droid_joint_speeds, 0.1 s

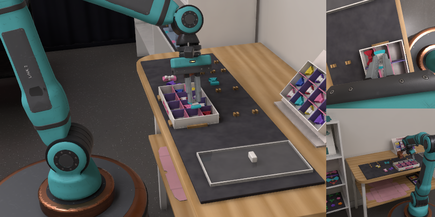R joints -13 -17 130 -23 66 -90, 473 12 81, 13 -34 -93, -92 -38 1, 12. Camera 676 -1183 658, -22 87 -45, 97 22 -5

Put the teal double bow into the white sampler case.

[0.01, 0.00, 0.00, 0.00, -0.01, 0.00, 0.91]
